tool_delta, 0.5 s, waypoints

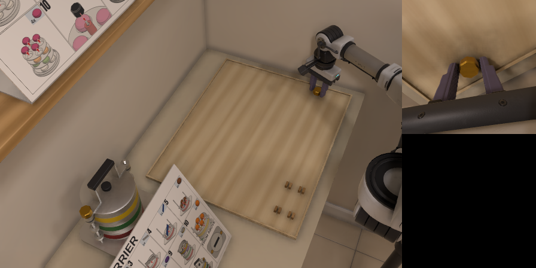R 349 1068 1044, 0 100 0, -66 0 75, 34. Base. Camera 1954, -4 78 63, 100 5 0

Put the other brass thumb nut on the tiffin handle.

R501500485500500499466 B500500500
